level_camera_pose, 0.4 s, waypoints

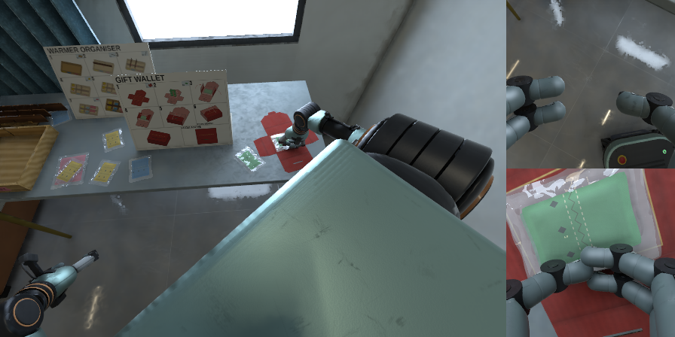R 160 754 556, -9 97 21, 100 9 3, 0, tips 0 -7 130, 12 1 131, -12 4 131. L -468 614 68, -29 82 49, 86 0 51, 40, tips 0 29 130, 12 -28 131, -12 -28 131. Base. Camera 1548, 0 87 50, 100 0 0
R540689389491597521600509503000t500500500i500500500m500500500 L383653267471582549586500551040t500500500i500500500m500500500 B500500500

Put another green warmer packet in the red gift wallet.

R540689390491597521600509503001t500503498i500497498m500498499 Lt500501500
